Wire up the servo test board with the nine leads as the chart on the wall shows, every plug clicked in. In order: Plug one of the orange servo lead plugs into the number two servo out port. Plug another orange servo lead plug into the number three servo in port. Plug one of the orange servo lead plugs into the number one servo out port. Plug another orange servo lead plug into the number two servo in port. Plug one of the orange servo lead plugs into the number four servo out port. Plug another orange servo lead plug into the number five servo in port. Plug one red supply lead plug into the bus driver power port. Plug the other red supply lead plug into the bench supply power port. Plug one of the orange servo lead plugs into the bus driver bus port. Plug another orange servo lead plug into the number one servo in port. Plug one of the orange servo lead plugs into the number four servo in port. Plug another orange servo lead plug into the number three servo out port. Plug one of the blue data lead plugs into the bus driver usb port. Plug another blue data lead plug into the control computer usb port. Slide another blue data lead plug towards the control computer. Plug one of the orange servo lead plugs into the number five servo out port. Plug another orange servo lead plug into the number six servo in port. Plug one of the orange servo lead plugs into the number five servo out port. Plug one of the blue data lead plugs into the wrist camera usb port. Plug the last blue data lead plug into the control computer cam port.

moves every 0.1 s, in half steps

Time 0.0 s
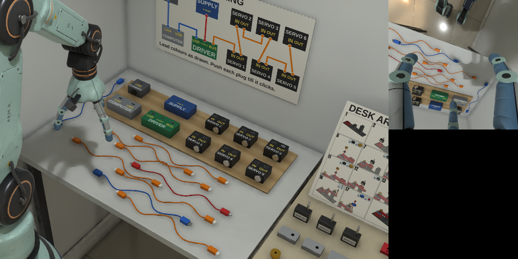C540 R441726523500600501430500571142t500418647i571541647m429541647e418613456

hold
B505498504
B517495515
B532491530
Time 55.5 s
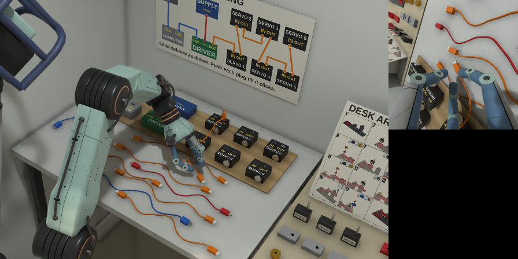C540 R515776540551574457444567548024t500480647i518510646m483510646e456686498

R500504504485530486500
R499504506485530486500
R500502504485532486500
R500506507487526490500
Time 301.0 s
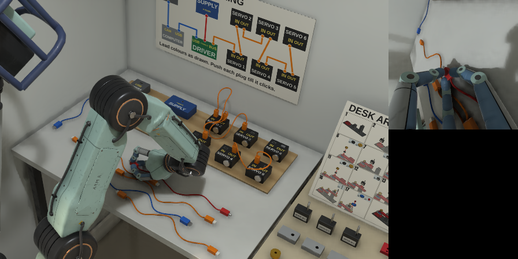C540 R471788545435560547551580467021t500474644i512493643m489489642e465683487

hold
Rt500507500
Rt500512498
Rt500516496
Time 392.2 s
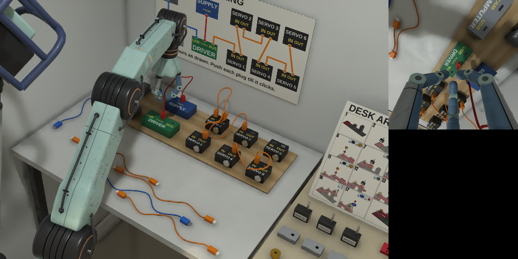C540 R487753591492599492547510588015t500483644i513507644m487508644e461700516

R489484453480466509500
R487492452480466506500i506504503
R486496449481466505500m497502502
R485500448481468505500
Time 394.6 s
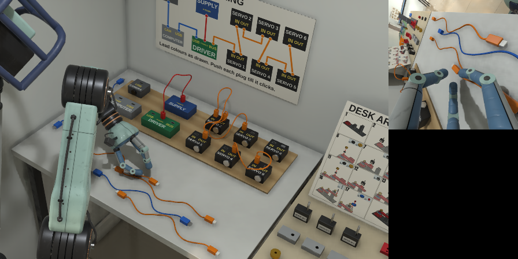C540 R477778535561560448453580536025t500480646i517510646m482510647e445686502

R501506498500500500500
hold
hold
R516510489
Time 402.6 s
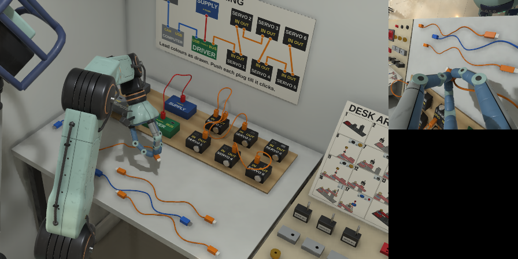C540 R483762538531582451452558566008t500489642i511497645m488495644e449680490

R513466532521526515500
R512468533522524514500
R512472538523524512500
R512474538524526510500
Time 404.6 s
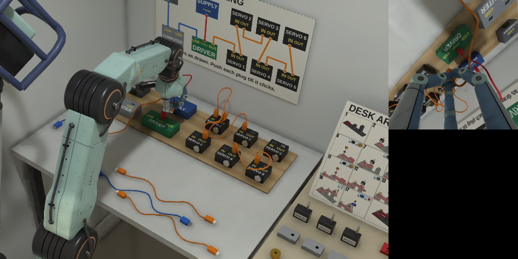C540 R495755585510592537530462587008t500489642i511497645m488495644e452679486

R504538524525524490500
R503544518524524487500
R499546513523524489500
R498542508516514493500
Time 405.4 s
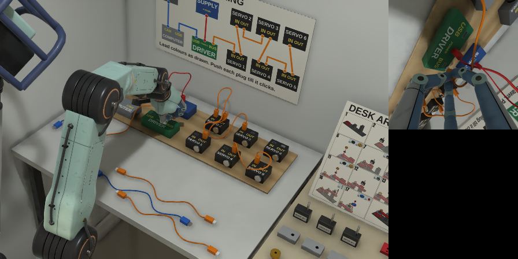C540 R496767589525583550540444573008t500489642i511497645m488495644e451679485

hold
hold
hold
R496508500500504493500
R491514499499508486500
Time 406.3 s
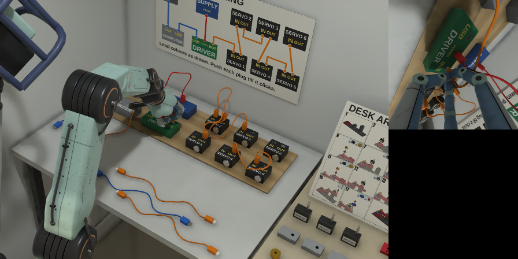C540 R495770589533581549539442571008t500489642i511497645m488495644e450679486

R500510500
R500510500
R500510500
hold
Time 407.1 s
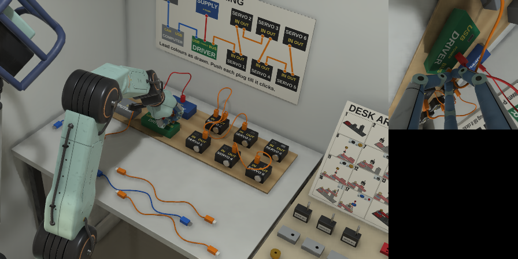C540 R495771589533581549539441571007t500489642i511498645m488496644e451679486

R502518501
R502522501
R502522501
R501520503
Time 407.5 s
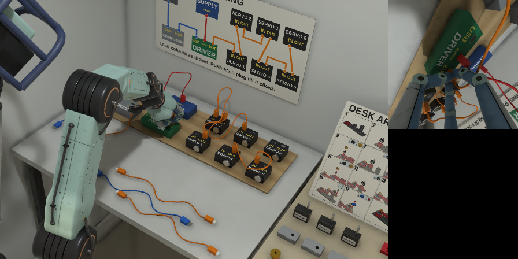C540 R495772589533581549538441571007t500490641i511498645m488496644e451679487

hold
R502514501
hold
Rt500490506i484498490m517499491
R502510501t500488507i508513502m491512502
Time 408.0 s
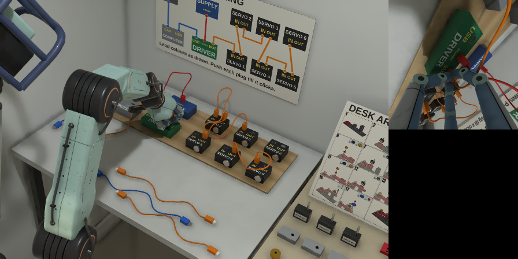C540 R495772589533581549538441571009t500487644i511499645m487497644e451679487

R502506501t500486507i509515502m490514502
R501502503t500494503i510513503m490514503
Ri508512502m498510501
R502500501t500496501m503502500
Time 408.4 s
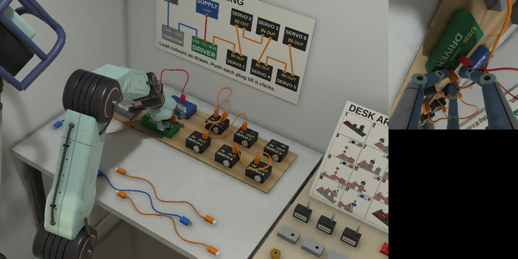C540 R495773588533581549538442571027t500482647i518512646m480513647e451679487

R501498498i505507502m504498500
R498496496
R494494491i502501501m502498500
R489490484i501499501
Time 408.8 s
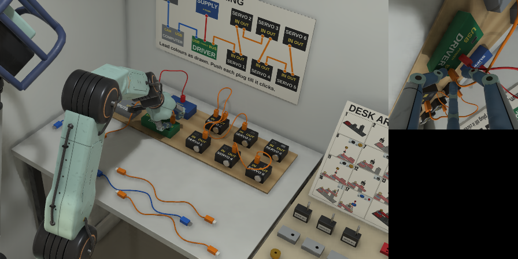C540 R494771587533581549539442571029t500478647i520516647m483510647e450679486

R485484479t500501500i500498501
R480468479496502502500t500502499i499496500
R475450480491504506500t500503499i496495499
R465444484485508512500
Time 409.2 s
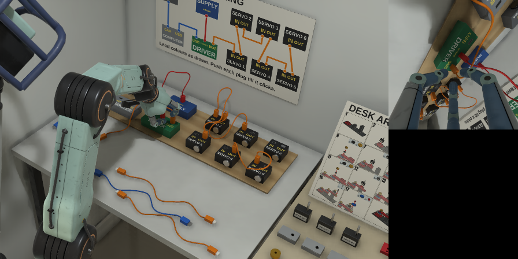C540 R489763582531584545542446573025t500480647i519512647m484510647e448676479

R454448486478514517500t500501500
R444462492473514521500
R440476499472514523500
R442490502474512524500
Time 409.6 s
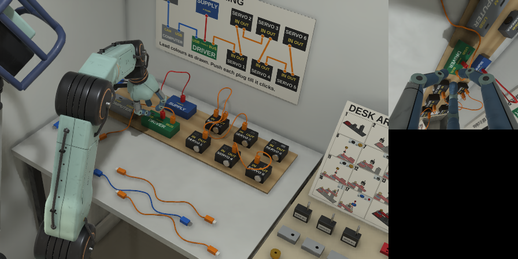C540 R477756580521594525557467576023t500481647i517510647m484510647e448677481

R446502504473512526500
R449510506473512526500
R455516508473510526500
R460518508472510527500
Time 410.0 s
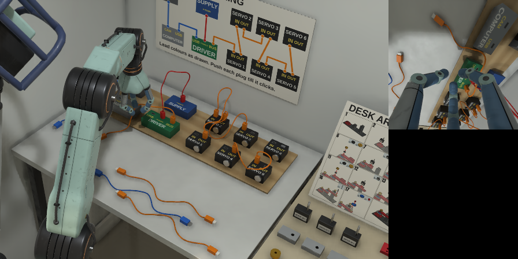C540 R466758581504600505566494574023t500481647i517510647m484510647e449681492

R465520507473510528500
R468520506474508527500
R471522506474508527500
R473524507474508527500
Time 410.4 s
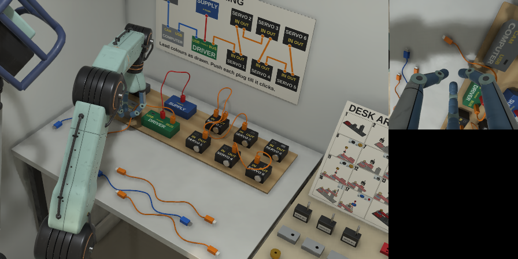C540 R459763582484598486570521569023t500481647i517510647m484510647e451689505

R474524508476508528500
R475524506475508529500
R478526505475508529500
R479526504475508529500
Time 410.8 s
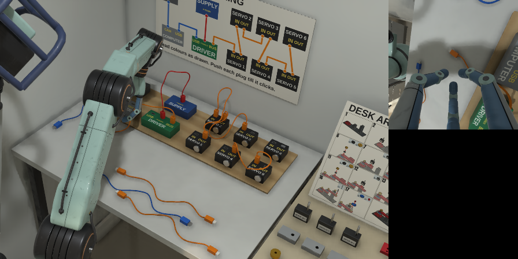C540 R453768583463588471566547558023t500481647i517510647m484510647e455699517

R482526503475508529500
R485528502475508529500
R483530501477508530500
R486530501478508529500
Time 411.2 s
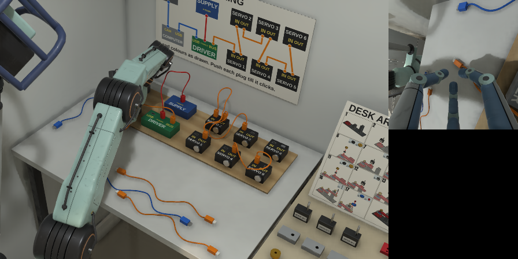C540 R449773583443571459556570544023t500481647i517510647m484510647e459711526

R486530501479508527500
R488530500486506519500
R490530496494502510500
R495518497
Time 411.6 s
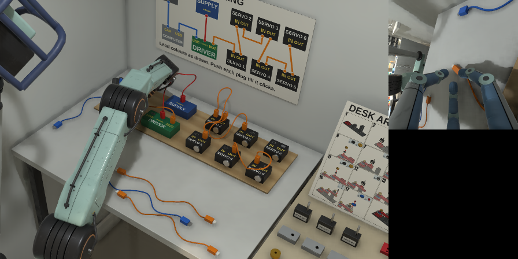C540 R446779582434560455548580536023t500481647i517510647m484510647e462719531

hold
R500500500
hold
R497502498t500498500i501500500m499500500
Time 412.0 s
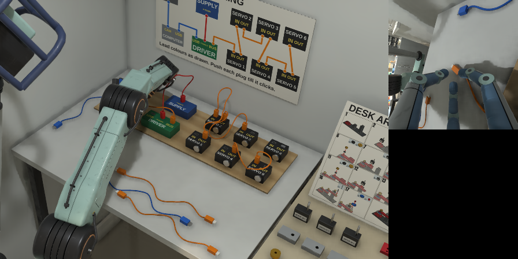C540 R446779582434560455548580536023t500481647i517510647m484510647e462719531

R484508492508492491500
R472514488514484481500t500499500
R476518490512488484500
R490520494
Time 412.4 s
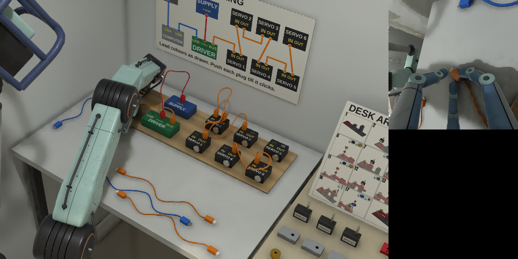C540 R442783580443569455552572545025t500480647i518510647m483510647e458714529

R498514499
R500508500
Ri500501500
Ri500502500m499503501
hold
Ri500503500m499504501
Rt500505500i496500500m504501501
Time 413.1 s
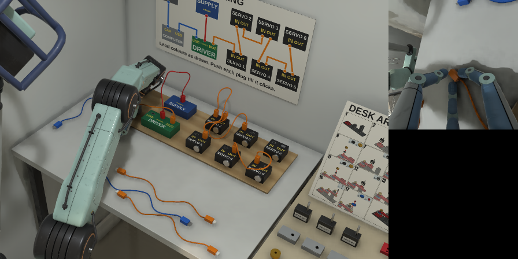C540 R442784580443569455552572545023t500480647i518509646m483508646e457713529

Rm504500501
R498506499t500505500i496499501
Rt500505500i496499500m505499500
R500506500t500505500i501502500m501502500
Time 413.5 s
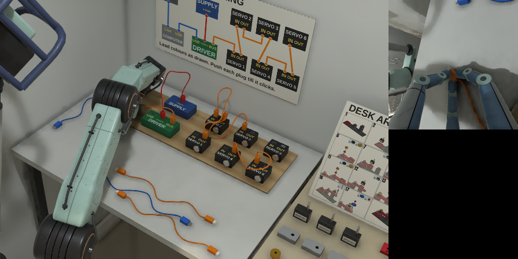C540 R442784580443569455552572545013t500487647i514506646m487505647e457713529

R500508500t500505500i501502500m500502500
R498510499t500505500
R498512499
R498514499t500510494i488497494m513497494
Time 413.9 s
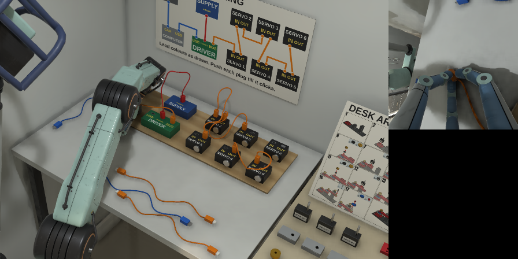C540 R442785580443569456552572546010t500489648i514504645m487503645e458714529

R498516499
R498518499t500506496i494501498m507501498
Ri494501499m506501498
Ri493501499m507501498
hold
Rt500509496i491500497m509500497
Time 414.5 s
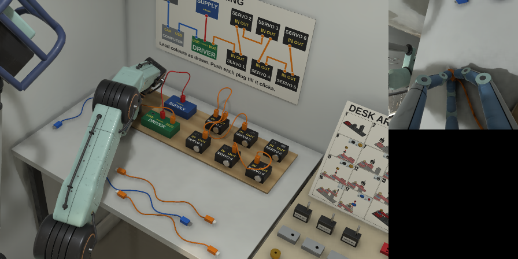C540 R442786580443569456552572545009t500488647i513502644m488501644e458714529

Rt500510495i490500496m510500496
Rt500511495i489499496m511499496
Rt500496499m512499495
Rt500488499
Rt500489498
Rt500488499i489502496m511502496
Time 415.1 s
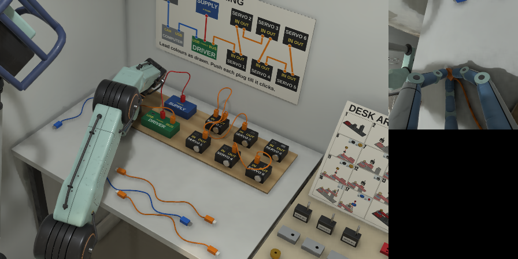C540 R442786580443569456552572545016t500478645i513499643m489498643e458715529

Rt500498501i490504497m510504497
Rt500505501
hold
hold
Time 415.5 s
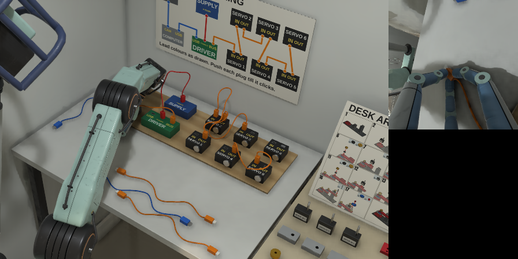C540 R442786580443569456552572545014t500480646i513499643m489498643e458714529

hold
hold
R498510499t500509496i490503497m511503497
R498512499t500519490i478496488m522496487
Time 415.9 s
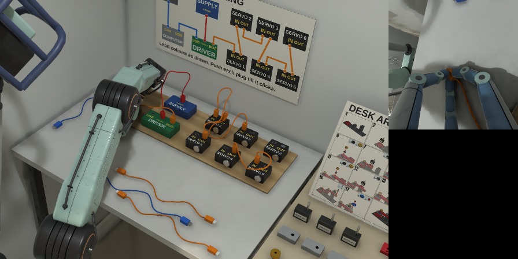C540 R442786580443569456552572545012t500484645i513498643m489497643e458714529

Rt500525485i469491478m531491477
R497514498t500522487i468491477m531491476
Rt500521488
Rt500522487i470492479m530492478
hold
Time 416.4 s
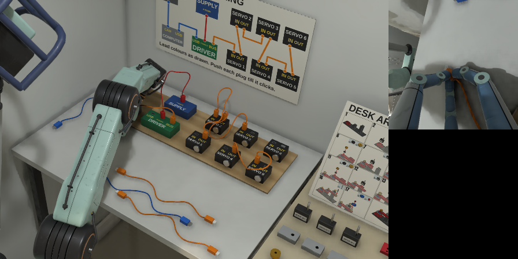C540 R442786580443569455552573545010t500485644i513498643m489497643e458715530

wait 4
Rt500491500
Rt500487500
Rt500488499
R498506499t500489499i470497481m530497480
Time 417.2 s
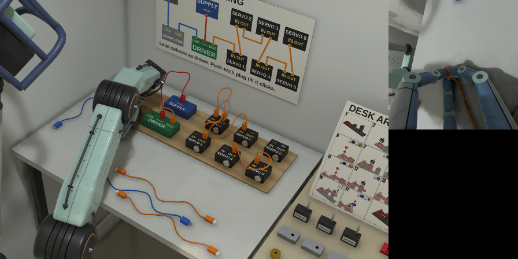C540 R442788580443569455552572545020t500475643i513493641m489492641e458715530

Rt500498500i470499482m530499481
Rt500505501
hold
hold
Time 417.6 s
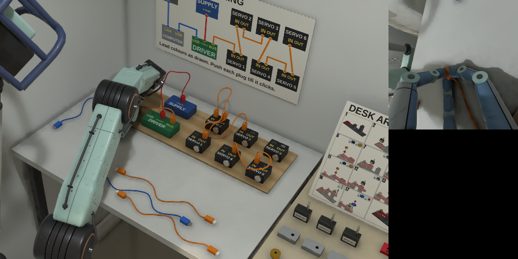C540 R442788580443569455552572545020t500475644i513493641m489492641e458715530

hold
Rt500509499
Rt500514497
Rt500518495
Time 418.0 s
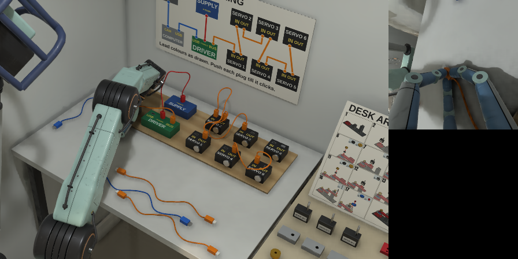C540 R442788580443569455552572545017t500478645i513493642m489492642e458715530

R499504502t500519493
R499496502t500519491i470497481m530497480
R499486502t500518489m530496479
R502476501
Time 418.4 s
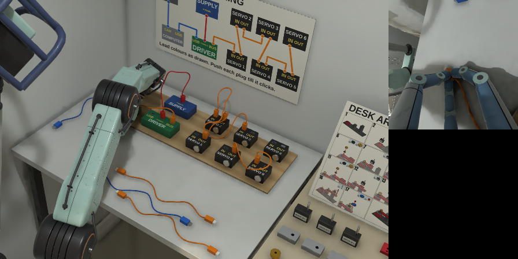C540 R441786580443569455552572545009t500487642i512497643m489496643e458714529

R502468501
R500464500
R500466500
R500478500
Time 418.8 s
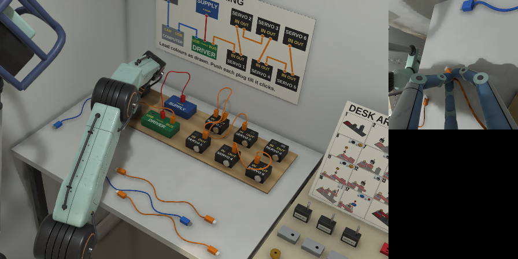C540 R442779580443569455552572545007t500490639i512498644m489497644e457712528

hold
hold
hold
R505466499509498489500
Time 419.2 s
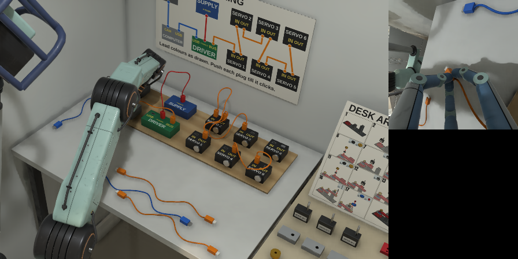C540 R442777580444570456553572546007t500490639i512498644m489497644e457711528

R513434498520494479500
R524420496525492475500
R535424496523492474500
R546430498526492473500
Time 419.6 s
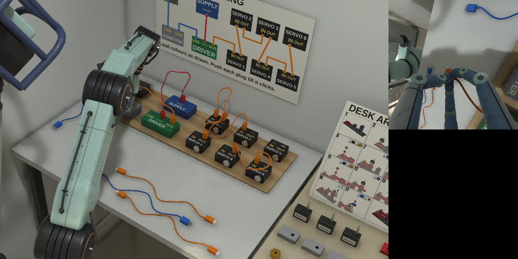C540 R448761580461586467562551560007t500490639i512498644m489497644e454700518

R557436495526492473500
R565444493526494473500
R570452493527494474500
R572460493527492474500
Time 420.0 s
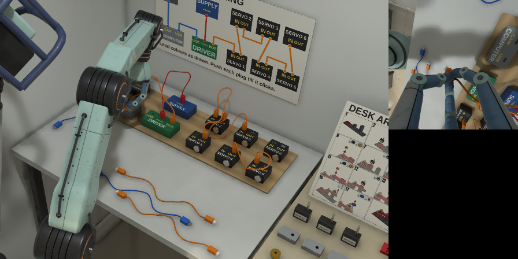C540 R463750579480597484566526571007t500490639i512498644m489497644e453690507

R577466493527492474500
R579474494527492474500
R580480492527492474500
R580486492529492476500
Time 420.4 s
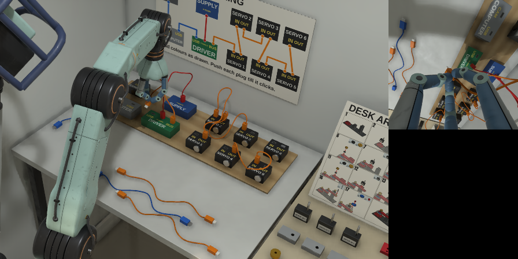C540 R481745578498600503564498577007t500490639i512498644m489497644e453683496

R582494492529494476500
R584502493531494477500
R582512492531492477500
R580524492531492477500
